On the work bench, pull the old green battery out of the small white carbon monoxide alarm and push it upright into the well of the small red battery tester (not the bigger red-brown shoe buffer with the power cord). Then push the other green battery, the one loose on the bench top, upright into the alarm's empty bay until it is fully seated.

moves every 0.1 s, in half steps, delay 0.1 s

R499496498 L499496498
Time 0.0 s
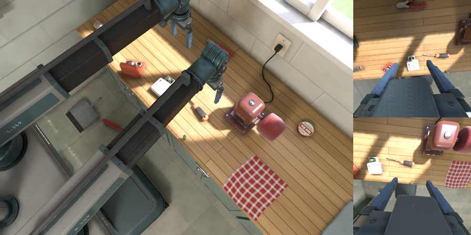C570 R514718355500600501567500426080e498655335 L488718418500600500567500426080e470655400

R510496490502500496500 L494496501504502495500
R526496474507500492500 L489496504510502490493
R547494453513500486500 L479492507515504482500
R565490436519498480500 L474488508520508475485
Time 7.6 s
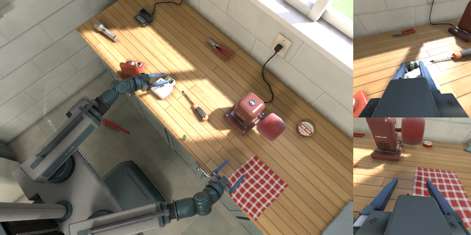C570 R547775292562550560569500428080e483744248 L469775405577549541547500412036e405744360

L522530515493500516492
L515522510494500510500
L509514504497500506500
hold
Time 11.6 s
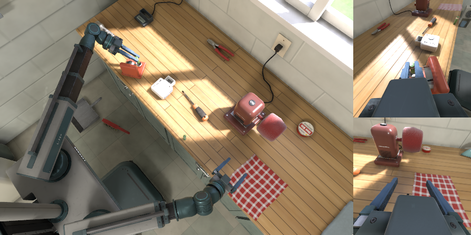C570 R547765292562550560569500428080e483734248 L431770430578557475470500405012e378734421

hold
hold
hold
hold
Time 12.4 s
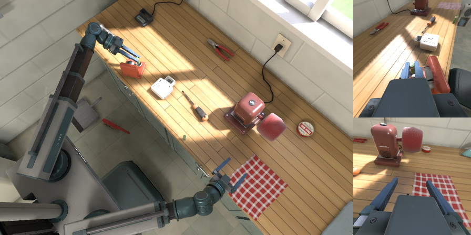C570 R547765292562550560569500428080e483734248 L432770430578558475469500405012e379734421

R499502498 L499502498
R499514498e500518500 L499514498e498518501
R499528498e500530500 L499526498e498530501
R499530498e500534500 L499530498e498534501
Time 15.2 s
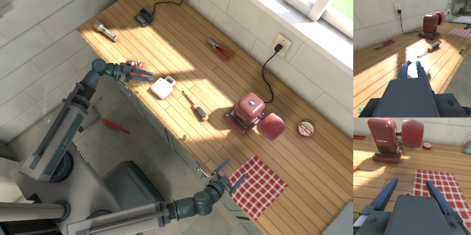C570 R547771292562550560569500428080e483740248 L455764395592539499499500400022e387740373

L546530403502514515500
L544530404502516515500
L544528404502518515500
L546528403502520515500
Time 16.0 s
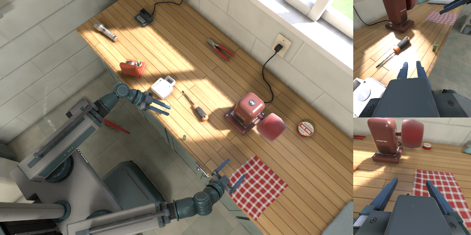C570 R547771292562550560569500428080e483740248 L475775355580557480476500403022e408740349

L549502403501514502500
L549494403499510498500
L546490414497506495500
L536486434497502495500
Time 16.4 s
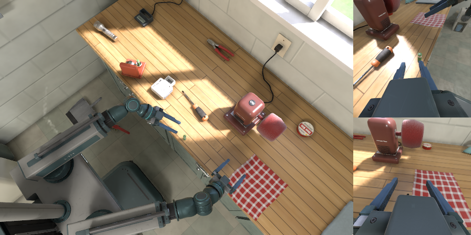C570 R547771292562550560569500428080e483740248 L486775335578557474469500405036e416740337

L523488459497500495500
L508492482
hold
hold
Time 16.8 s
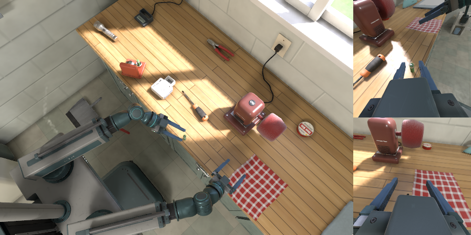C570 R547771292562550560569500428080e483740248 L489774330579555474469499405036e418740333

hold
hold
hold
L497498502
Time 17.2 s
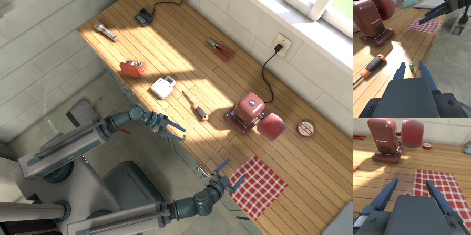C570 R547771292562550560569500428080e483740248 L489774330579555474469499405036e418740333

hold
hold
hold
L505510497503502505500
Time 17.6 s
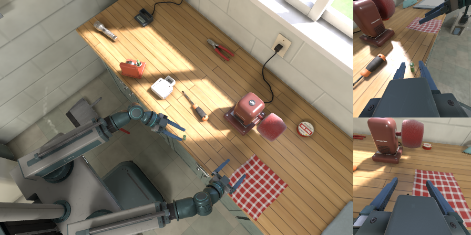C570 R547771292562550560569500428080e483740248 L489774330579555474469499405036e418740333

L511520496506502510495
L516526496508500514500
L513526495506500515492
L510518497504500511500
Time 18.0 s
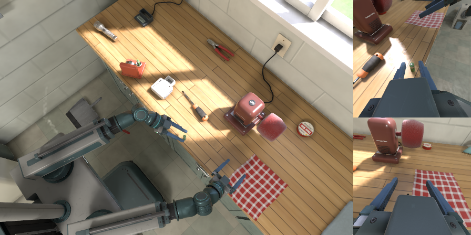C570 R547771292562550560569500428080e483740248 L492779329574563476468501405028e424740332

L505510497501500506500
hold
hold
L498498501500500500500
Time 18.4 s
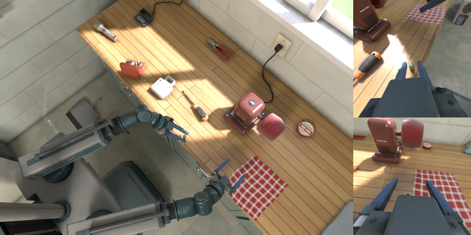C570 R547771292562550560569500428080e483740248 L493781329572565476468500405028e426740332

L498498501500500500472
hold
hold
hold
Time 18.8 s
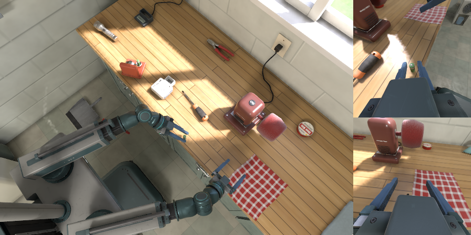C570 R547771292562550560569500428080e483740248 L493781329572565476468500405028e426740332

hold
hold
hold
hold
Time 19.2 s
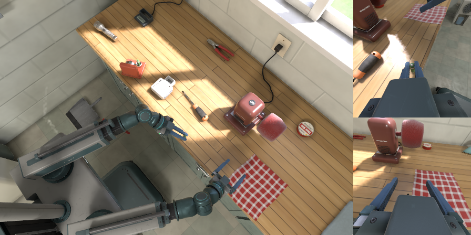C570 R547771292562550560569500428080e483740248 L493781329572565476468500405012e426740332

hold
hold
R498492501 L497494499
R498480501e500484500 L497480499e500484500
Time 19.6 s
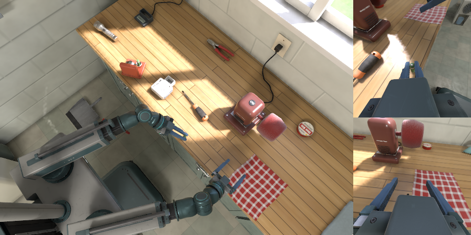C570 R547771292562550560569500428080e483740248 L493781329572565476468500405012e426740332

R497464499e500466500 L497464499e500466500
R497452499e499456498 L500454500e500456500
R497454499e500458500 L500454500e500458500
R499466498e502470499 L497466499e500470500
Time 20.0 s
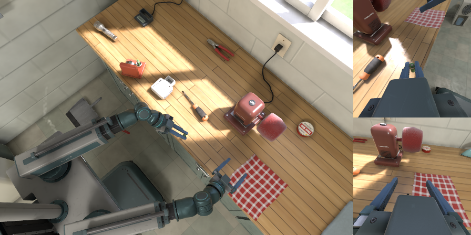C570 R547763292562550560569500428080e483732248 L493773329572566476468500405013e426732332

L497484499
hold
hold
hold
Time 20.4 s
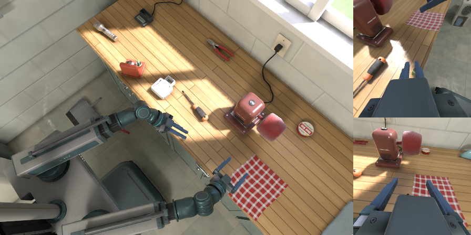C570 R547762292562550560569500428080e483730248 L493771329572565476468500405000e426730332

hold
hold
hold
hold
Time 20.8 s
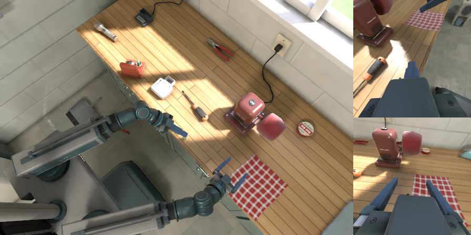C570 R547762292562550560569500428080e483730248 L493771329572565476468500405000e426730332

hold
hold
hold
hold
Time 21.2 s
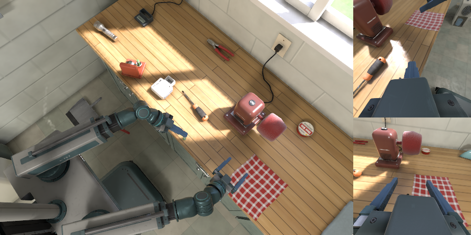C570 R547762292562550560569500428080e483730248 L493771329572565476468500405000e426730332

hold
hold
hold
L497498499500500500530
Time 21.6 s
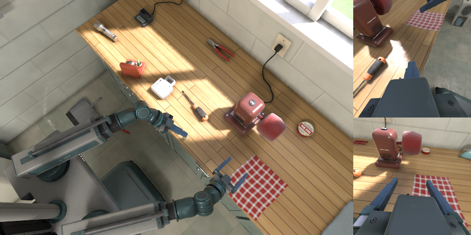C570 R547762292562550560569500428080e483730248 L493771329572565476468500405000e426730332

hold
hold
hold
hold
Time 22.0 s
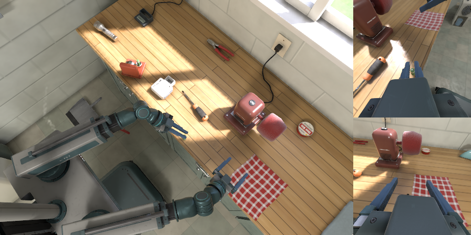C570 R547762292562550560569500428080e483730248 L492771329572566476468500405026e426730332

hold
hold
hold
R497502499 L500502500
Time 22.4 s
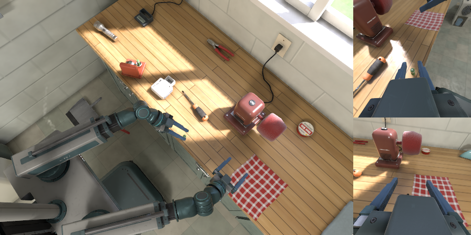C570 R547762292562550560569500428080e483730248 L492771329572566476468500405030e426730332

R497516499e500518500 L500516500e500518500
R498532501e500534500 L498532501e500534500
R500542500e501544502 L497542499e500544500
R500540500e500542500 L497540499e500542500
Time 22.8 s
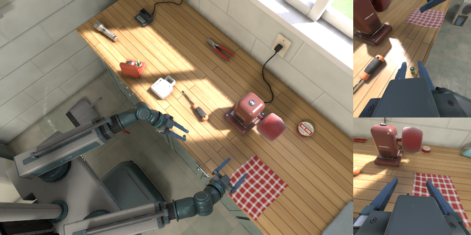C570 R547768292562550560569500428080e483736248 L493777329572566476468500405030e426736332

R499526498e500530500 L499526498e500530500
hold
R497498499
hold
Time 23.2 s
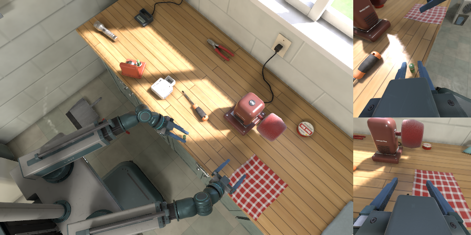C570 R547771292562550560569500428080e483740248 L493781329572565476468500405030e426740332

L498498501
hold
L498498501500500500495
hold
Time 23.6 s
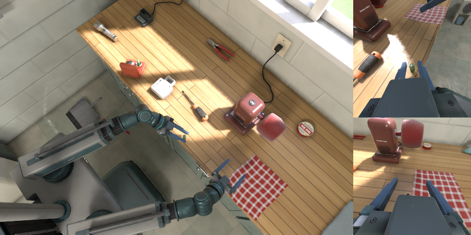C570 R547771292562550560569500428080e483740248 L493781329572566476468500405030e426740332

L497498502500500500470
hold
hold
hold
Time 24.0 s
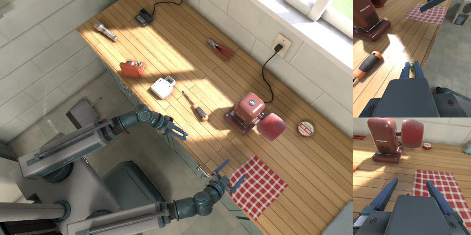C570 R547771292562550560569500428080e483740248 L492781330572566476468500405012e426740332

hold
hold
R497494499 L499494498
R497482499e500486500 L499482498e500486500
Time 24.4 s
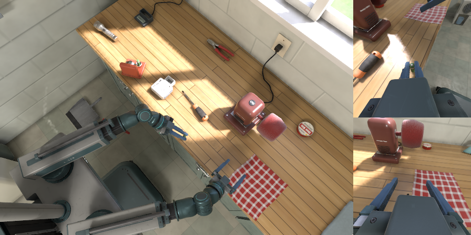C570 R547771292562550560569500428080e483740248 L492781329572566476468500405012e426740332

R497466499e500470500 L497466499e500470500
R500454500e500458500 L497454499e498458501
R500454500e500456500 L497454499e500456500
R497464499e500466500 L498464501e500466500
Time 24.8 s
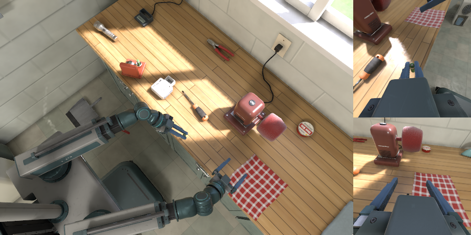C570 R547763292562550560569500428080e483732248 L492773329572566476468500405012e426732332

R497480499 L498480501
hold
hold
hold
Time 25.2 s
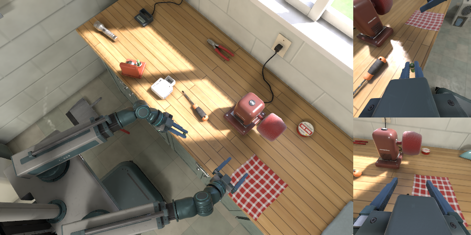C570 R547761292562550560569500428080e483730248 L492771329572565476468500405012e425730332

hold
L495502524501492502500
L489504550502484503500
L485504580500474504500
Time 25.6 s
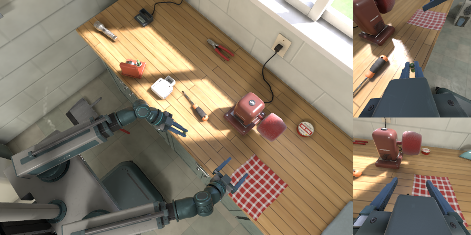C570 R547761292562550560569500428080e483730248 L491772334572566480473500404012e425730334

L483500599501466502500
L481494609501462497500
L481490609500462496500
L480486610501464493500
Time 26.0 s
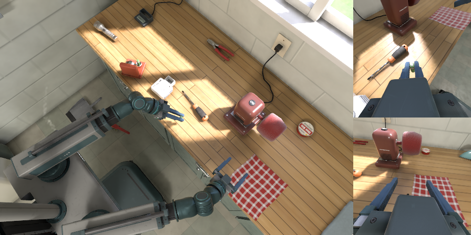C570 R547761292562550560569500428080e483730248 L488772353575566496495500400012e422730340

L480484610502464492500
L477484610502462492500
L476486608502462495500
L471488608502462496500
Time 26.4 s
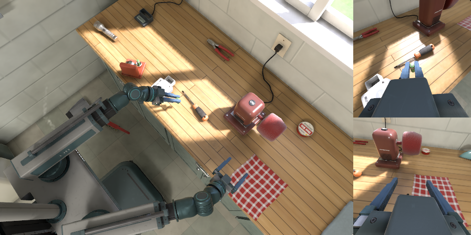C570 R547761292562550560569500428080e483730248 L484769376577562516521500402012e417730348

L469494607502462499500
L464502603499464503500
L463508597497466506500
L465512577498472508500
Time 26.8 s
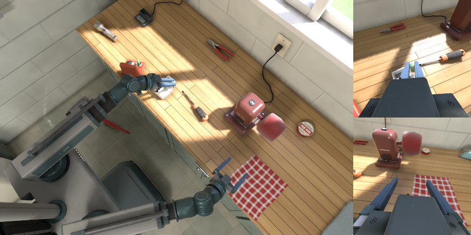C570 R547761292562550560569500428080e483730248 L476769401569563537548499412012e416730359

L473512554498480508500
L485506527498488505500
hold
hold
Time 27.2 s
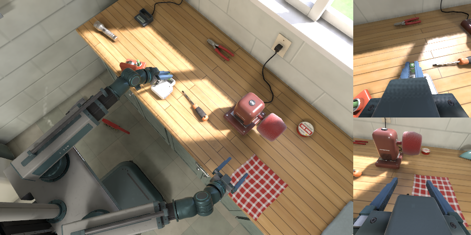C570 R547761292562550560569500428080e483730248 L473771408562566543556500417012e417730363

hold
hold
hold
L498498497
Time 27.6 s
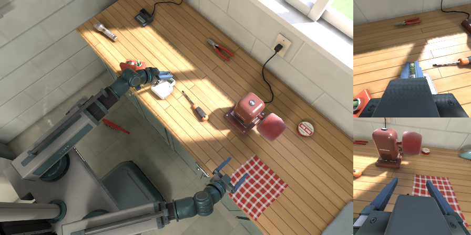C570 R547761292562550560569500428080e483730248 L473771408562566543556501417012e417730363

hold
hold
hold
R497502499 L499502498
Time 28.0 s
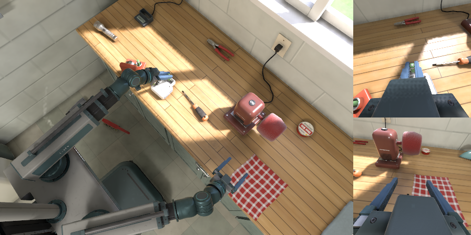C570 R547761292562550560569500428080e483730248 L473771408562566543556501417012e417730362

R497516499e500518500 L499514498e501518502
R499532498e500534500 L500530500e501534502
R500540500e500542500 L500540500e499542503
R500536500e500538500 L497536499e499538503
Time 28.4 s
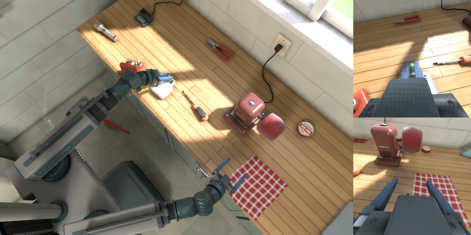C570 R547767292562550560569500428080e483736248 L473777408562566543556500417012e417736362

R497520499e500524500 L497522499e498524501
hold
L499498498
L499498498498500501500
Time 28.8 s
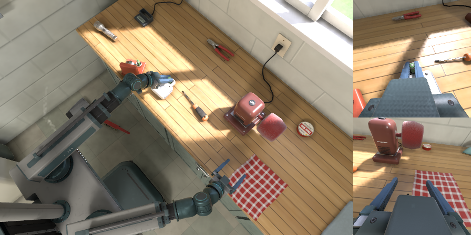C570 R547770292562550560569500428080e483739248 L473780408562565543556501417012e417739362

hold
L499498498498500501512
hold
hold
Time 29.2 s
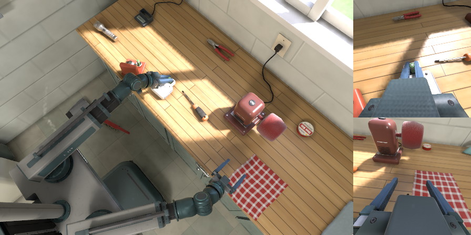C570 R547770292562550560569500428080e483739248 L473780408562565543556500417012e417739362

hold
hold
hold
hold
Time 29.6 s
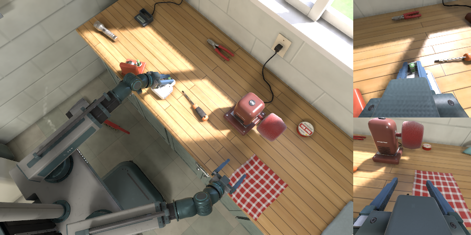C570 R547770292562550560569500428080e483739248 L473780407562566543556500417024e417739362

hold
hold
R499488498e500490500 L498488501e501490502
R499474498e500476500 L498474501500500500500e501476502
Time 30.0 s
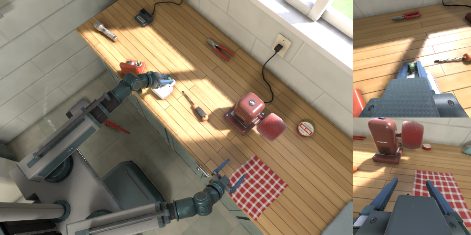C570 R547770292562550560569500428080e483739248 L473780407562566543556500417024e417739362

R499456498e500462500 L497456499e497462499
R497444499e497456499 L499444498e496456498
R497438499e496452498 L499438498e495452496
R498440501e496454498 L499440498e496454498
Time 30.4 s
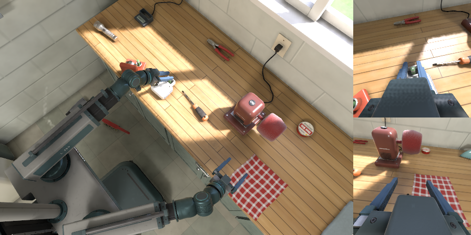C570 R547761292563549560569500428080e483732248 L473771408563565543556500417024e417732362

R500442500e499454498 L497442499e497454499
R499446498e500454500 L498446501e498454501
R497448499e500454500 L497446499e500454500
R497446499e500454500 L499446498e500454500
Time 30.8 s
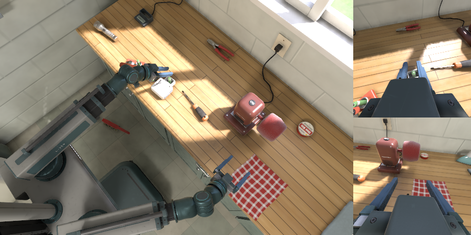C570 R547750292563549561569500428080e483719248 L473760408563564543556500417024e417719362

R497450499e500454500 L499450498e501454502
R499462498e504456502 L500460500e505456504
R500478500e504476502 Le504476502
hold
